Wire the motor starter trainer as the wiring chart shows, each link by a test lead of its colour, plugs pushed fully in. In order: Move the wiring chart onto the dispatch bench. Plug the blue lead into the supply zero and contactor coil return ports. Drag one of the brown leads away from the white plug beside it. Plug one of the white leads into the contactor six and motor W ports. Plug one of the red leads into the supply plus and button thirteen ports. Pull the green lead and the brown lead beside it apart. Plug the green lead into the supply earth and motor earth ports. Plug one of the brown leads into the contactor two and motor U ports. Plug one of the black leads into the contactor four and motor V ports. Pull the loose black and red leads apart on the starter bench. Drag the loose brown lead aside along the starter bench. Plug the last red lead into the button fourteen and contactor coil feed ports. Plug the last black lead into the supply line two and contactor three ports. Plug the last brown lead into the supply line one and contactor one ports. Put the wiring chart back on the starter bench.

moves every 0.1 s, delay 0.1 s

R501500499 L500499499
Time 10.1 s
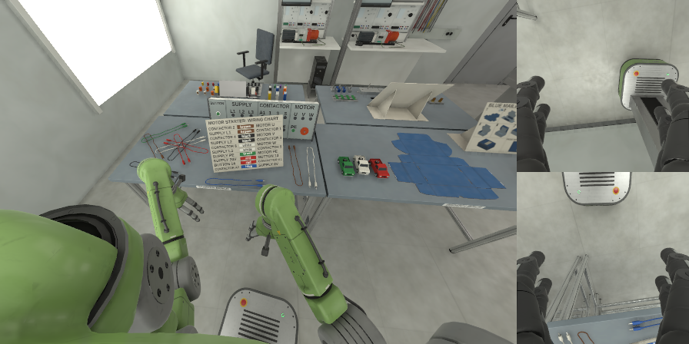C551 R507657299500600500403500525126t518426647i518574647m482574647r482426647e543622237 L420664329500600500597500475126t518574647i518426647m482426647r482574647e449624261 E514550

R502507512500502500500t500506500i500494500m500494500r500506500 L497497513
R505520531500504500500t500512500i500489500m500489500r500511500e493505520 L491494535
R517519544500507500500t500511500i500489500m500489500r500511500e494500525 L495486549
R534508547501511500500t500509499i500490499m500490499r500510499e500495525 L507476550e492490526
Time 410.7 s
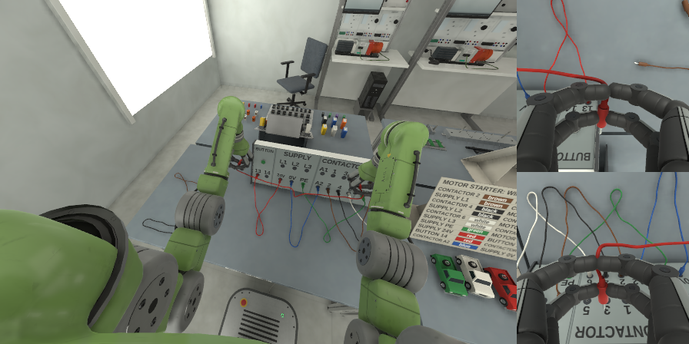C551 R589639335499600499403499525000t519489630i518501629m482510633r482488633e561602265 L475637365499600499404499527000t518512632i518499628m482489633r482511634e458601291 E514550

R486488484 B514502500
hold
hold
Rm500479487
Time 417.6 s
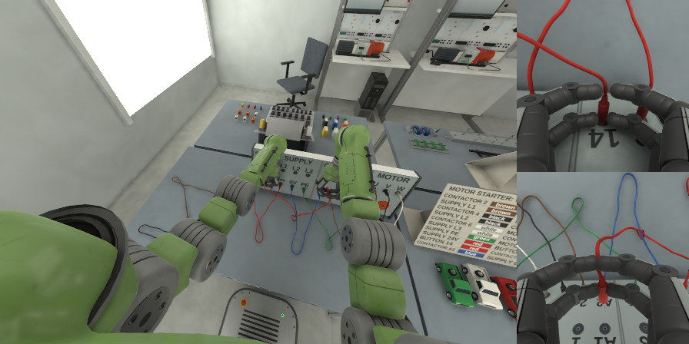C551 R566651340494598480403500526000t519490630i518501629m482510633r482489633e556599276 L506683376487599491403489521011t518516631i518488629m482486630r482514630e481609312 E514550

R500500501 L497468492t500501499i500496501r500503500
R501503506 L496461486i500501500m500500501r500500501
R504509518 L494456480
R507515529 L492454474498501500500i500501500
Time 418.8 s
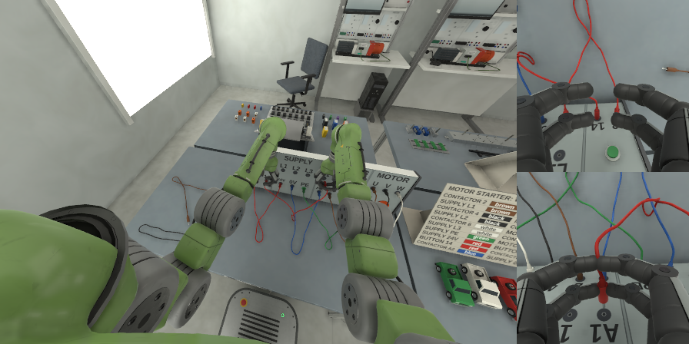C551 R570659354494598480403500526000t519490629i518501629m482510633r482489633e559602291 L500652357487599489404490528019t518518631i518482631m482483631r482517631e474599295 E514550

R500503506505502498500
R500505507506503498500
R501505506504502498500
R502505504
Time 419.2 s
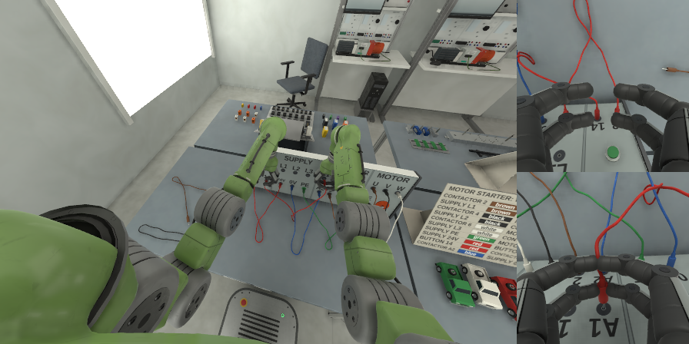C551 R570661357496599485404500528000t519490629i518501629m482510633r482489633e559605290 L500652357487599489404490528019t518518631i518482631m482483631r482517631e474599295 E514550

R501504504
R501503505
R501501505
R502499506
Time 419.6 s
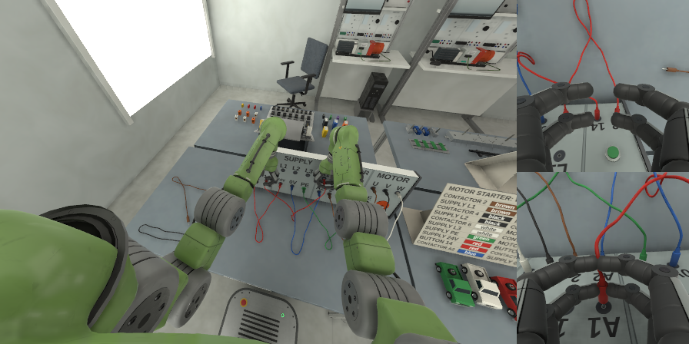C551 R571663360497599486404501529000t519490629i518501629m482510633r482489633e559605292 L500652357487599489404490528019t518518631i518482631m482483631r482517631e474599295 E514550

R502500507
R502500508
R503501509
R503501508
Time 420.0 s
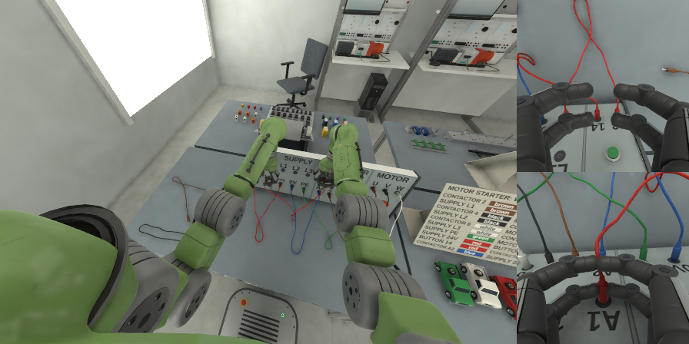C551 R572663363497599486404501529000t519490629i518501629m482510633r482489633e560604296 L501651357487599489404490528019t518518631i518482631m482483631r482517631e474599296 E514550

hold
hold
hold
R501500502t500506496i500490493m500481487r500521487e501497502 L500500500e500504499
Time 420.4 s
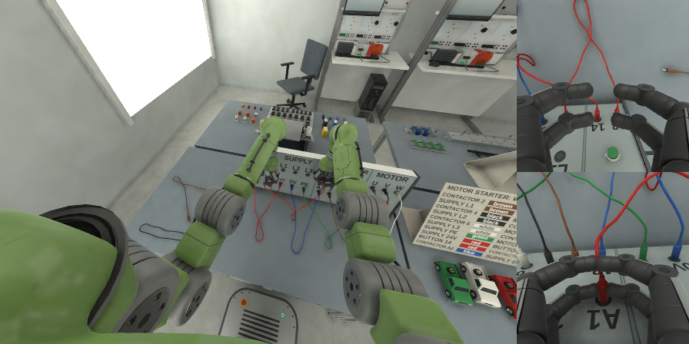C551 R572664364496599486404501529000t519490629i518501629m482510633r482489633e561603298 L501651358487599489404490528019t518518631i518482631m482483631r482517631e475599297 E514550

R500500500t500501498i500500497m500490492r500511492e499500496 L500499498
R500500499t500495501i500512501m500502496r500499496 L500499498
R500498500t500493502i500517502m500507498r500494498
R500492500t499493502i500516502m500508498r500493498
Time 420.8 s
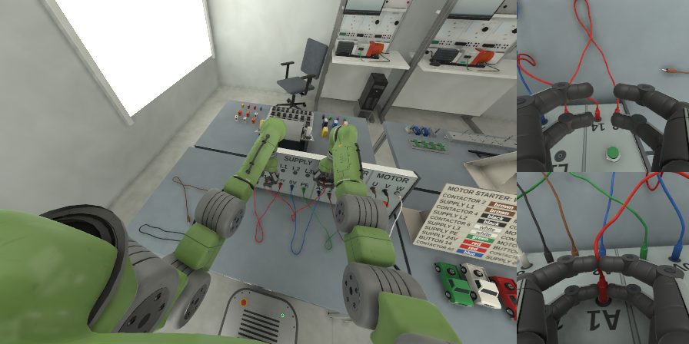C551 R572664363497599486404501529004t519487629i518507629m482512631r482488631e560604295 L501652357487599489404490528019t518518631i518482631m482483631r482517631e474601295 E514550

R499486497i500509501m500506500r500494500 L496499497
R497479488t500499500i500503500m500502500r500498500 L483501491502500498500
R495476478 L468503484504500496500
R494479465501501499500i500499500 L458505479505500494500e472523469
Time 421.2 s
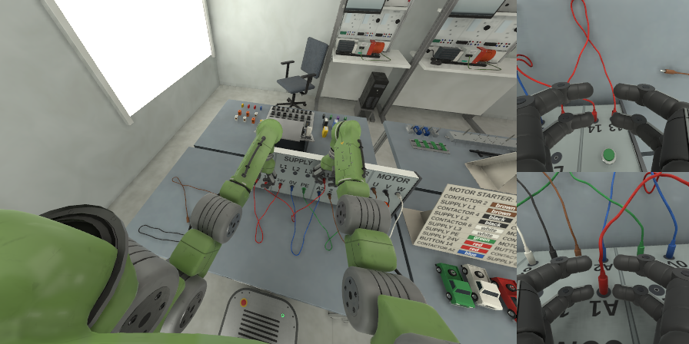C551 R571658360497599487404501529021t518482631i518519630m482518630r482482630e559602292 L496652354489599491404492528019t518518631i518482631m482483631r482517631e471601291 E514550

R495486456502501499500 L454506478505500494500e472527468
R500495451503500499500e495508454 L452507478505500494500e474530469
R505502451503500499500 L456508480504500495500e479526471
R508506451504500499500 L473505488502500497500
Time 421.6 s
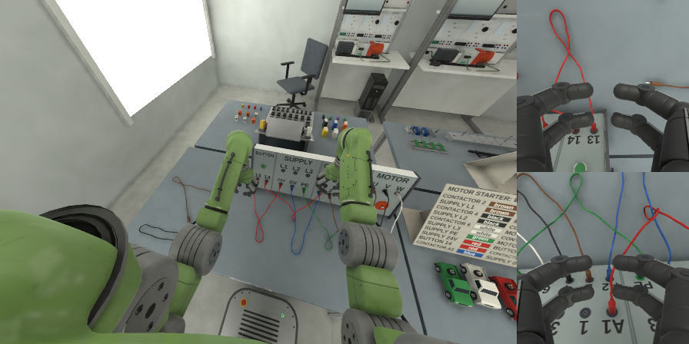C551 R571653343498600492404501529020t519482631i518518630m482518630r482482630e558606277 L478655347498600499404499527019t518518631i518482631m482483631r482517631e461613278 E514550

R508506452504500499500 L490502496
R508506452504500499500
R507506454503499499500
R505503470502499499500
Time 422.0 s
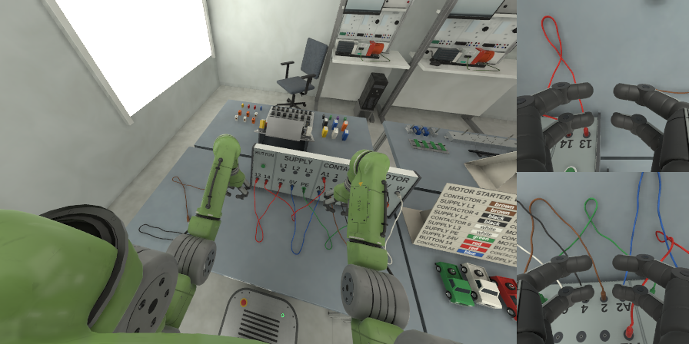C551 R574655324500600500404500529020t519482631i518518630m482518630r482482630e555612255 L473655345500600500404500527019t518518631i518482631m482483631r482517631e457616273 E514550

R501501487
hold
hold
R500500500
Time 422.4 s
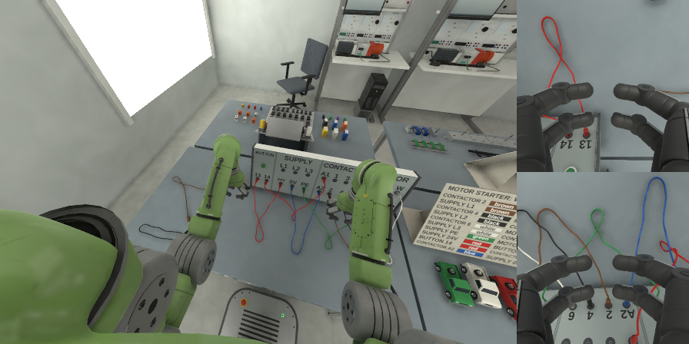C551 R575656319501600501404500529020t519482631i518518630m482518630r482482630e554615247 L473655345500600500404500527019t518518631i518482631m482483631r482517631e457616273 E514550

hold
hold
B498500500
B495500500
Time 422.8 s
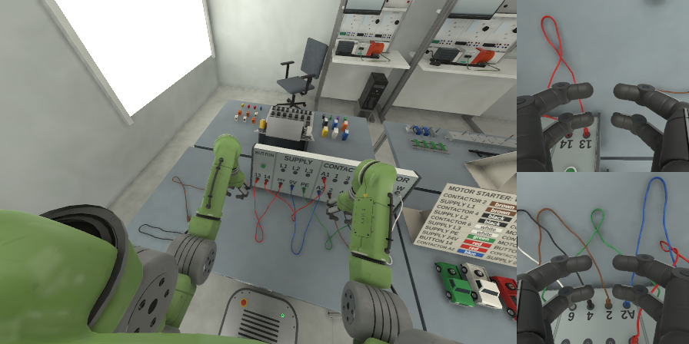C551 R575656319501600501404500529020t519482631i518518630m482518630r482482630e554614247 L473655345500600500404500527019t518518631i518482631m482483631r482517631e457616273 E514550

B493500500
B491500500
B491500500
B491500500
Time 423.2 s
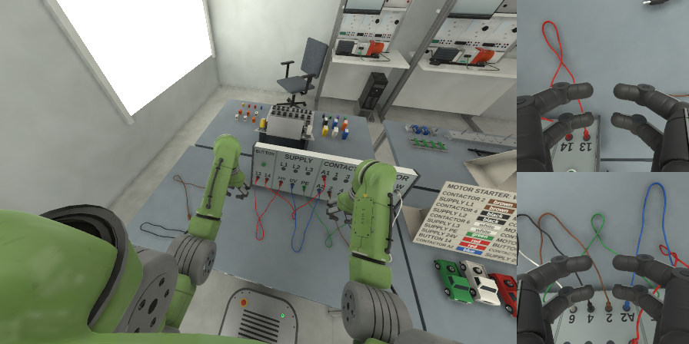C551 R575656319501600500404500529020t519482631i518518630m482518630r482482630e554614247 L473655345500600500404500527019t518518631i518482631m482483631r482517631e457616273 E514550

B492500500
B493500500
hold
hold
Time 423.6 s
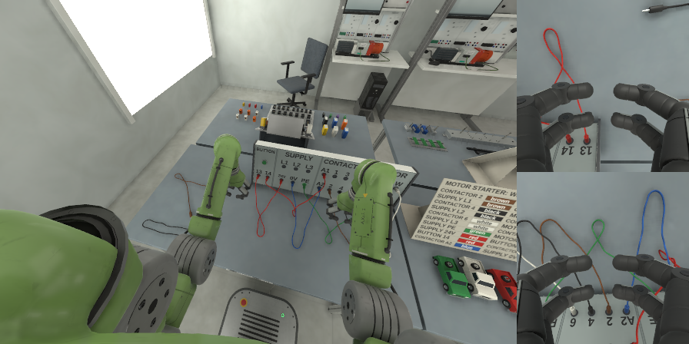C551 R575656319501600501404500529020t519482631i518518630m482518630r482482630e554614248 L473655345500600500404500527019t518518631i518482631m482483631r482517631e457616274 E514550

hold
B499500500
hold
B498500500
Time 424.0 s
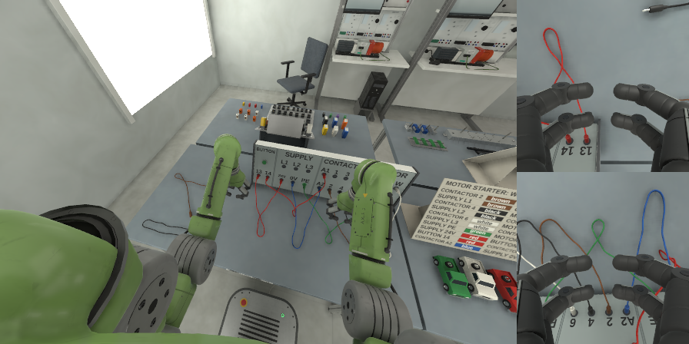C551 R575656319501600500404500529020t519482631i518518630m482518630r482482630e554614247 L473656345500600499404500527019t518518631i518482631m482483631r482517631e457616273 E514550

hold
B498500500
B497500500
B497500500
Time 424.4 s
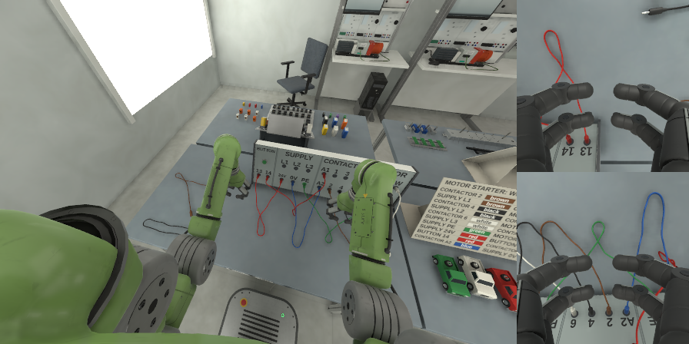C551 R575656319501600501404500529020t519482631i518518630m482518630r482482630e554614247 L473655345500600500404500527019t518518631i518482631m482483631r482517631e457616273 E514550

B497500500
B497500500
B496500500
B496500500
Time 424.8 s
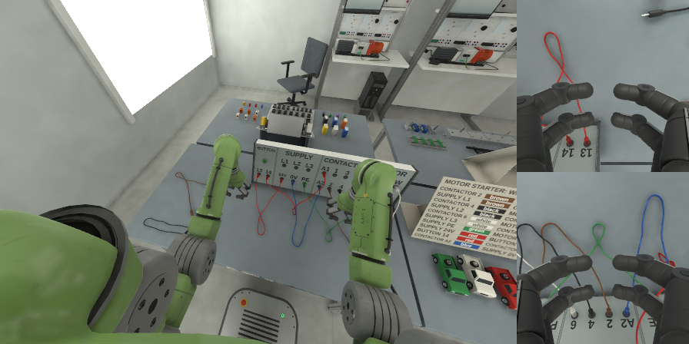C551 R575656319501600500404500529020t519482631i518518630m482518630r482482630e554614247 L473655345500600500404500527019t518518631i518482631m482483631r482517631e457616273 E514550

B495500500
B495500500
B495500500
B495500500
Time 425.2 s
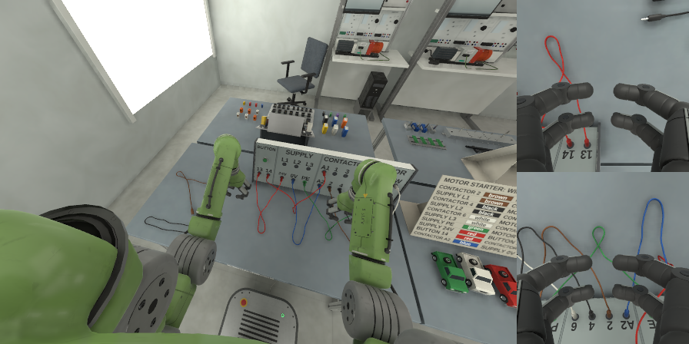C551 R575656319501600501404500529020t519482631i518518630m482518630r482482630e554614247 L473655345500600500404500527019t518518631i518482631m482483631r482517631e457616273 E514550

B495500500
B495500500
B494500499
B493500499
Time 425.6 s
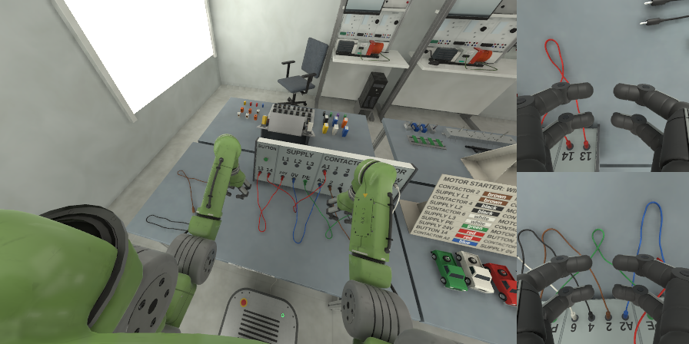C551 R575656319501600501404501529020t519482631i518518630m482518630r482482630e555614248 L474656345500600500404500527019t518518631i518482631m482483631r482517631e458616274 E514550

B492500499
B491500499
B491501498
B492501498
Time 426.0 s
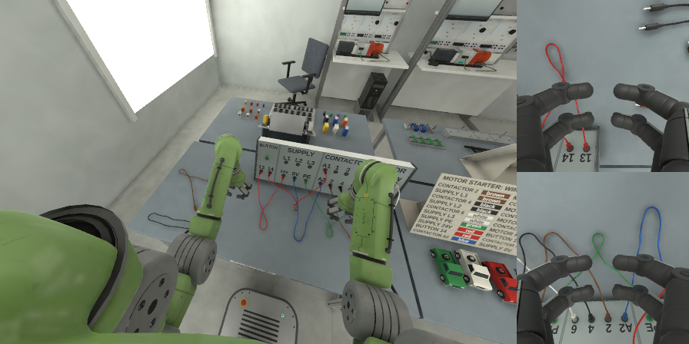C551 R577656319501600501404501529020t519482631i518518630m482518630r482482630e557615249 L475655345500600500404500527019t518518631i518482631m482483631r482517631e460616275 E514550

B492501499
B492500499
B493501499
B494501499
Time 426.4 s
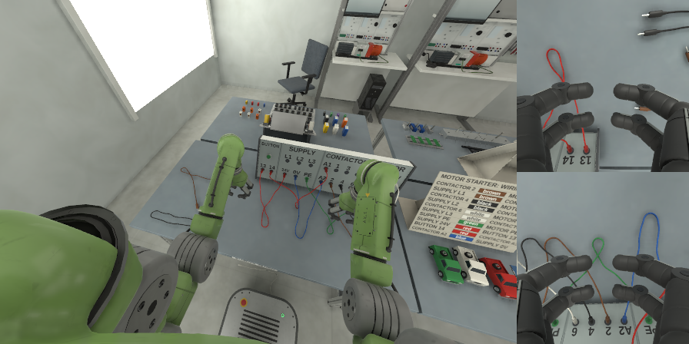C551 R579656320501600501404501529020t519482631i518518630m482518630r482482630e561615251 L478656346500600500404500527019t518518631i518482631m482483631r482517631e464616277 E514550

B494502498
B493502497
B494502498
B496500501
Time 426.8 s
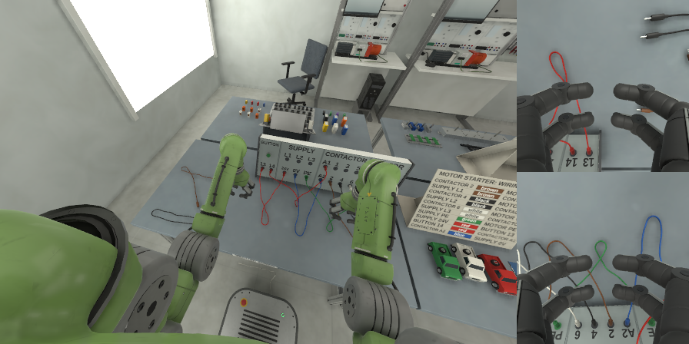C551 R579657320500600500404500529020t519482631i518518630m482518630r482482630e558615251 L477656346499600500404499528019t518518631i518482631m482483631r482517631e461615277 E514550

B499499503
B499498503
B499499502
B498499501
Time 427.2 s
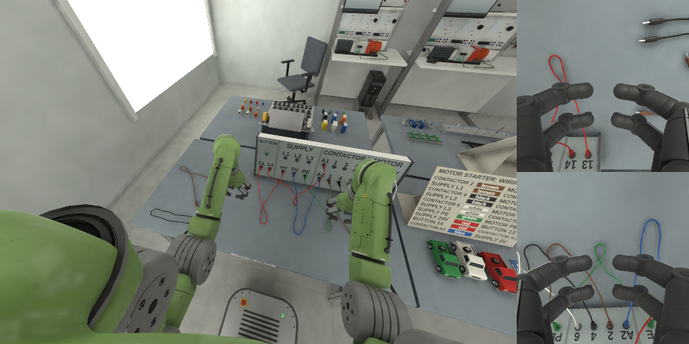C551 R575656319501600501404501529020t519482631i518518630m482518630r482482630e554614248 L473655345500600500404500527019t518518631i518482631m482483631r482517631e458616274 E514550

B498500501
B498499501
B498500500
hold
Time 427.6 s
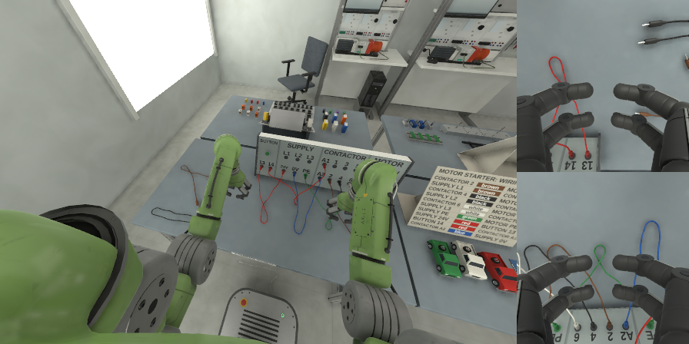C551 R575656319501600500404500529020t519482631i518518630m482518630r482482630e554614247 L473656345500600500404500527019t518518631i518482631m482483631r482517631e457616273 E514550

B498501500
hold
B498500500
hold
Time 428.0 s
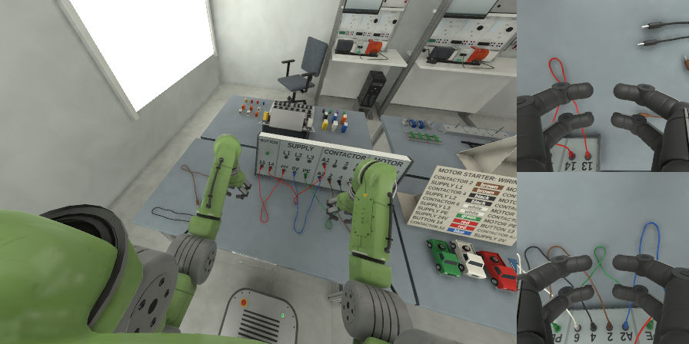C551 R575656319501600501404501529020t519482631i518518630m482518630r482482630e555614248 L474655345500600500404500527019t518518631i518482631m482483631r482517631e458616274 E514550

hold
hold
B499501501
B497501501
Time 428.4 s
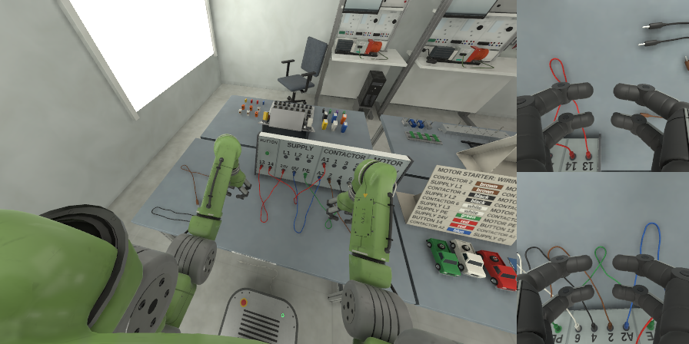C551 R575656319501600501404500529020t519482631i518518630m482518630r482482630e554614248 L473655345500600500404500527019t518518631i518482631m482483631r482517631e457616274 E514550

B496500500
B495500500
B493500500
B492501500
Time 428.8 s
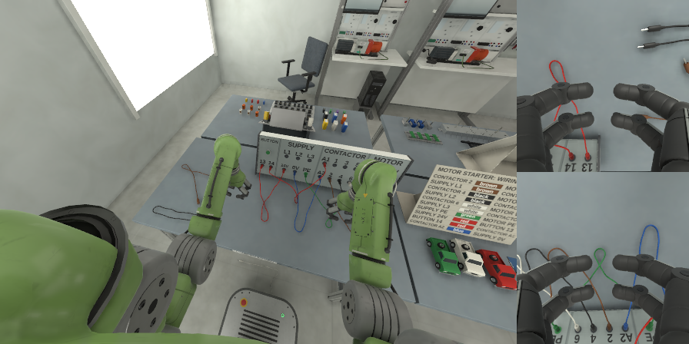C551 R575656319501600501404501529020t519482631i518518630m482518630r482482630e555614248 L474655345500600500404500527019t518518631i518482631m482483631r482517631e458616274 E514550

B491501500
B490501500
B489501501
B489501501
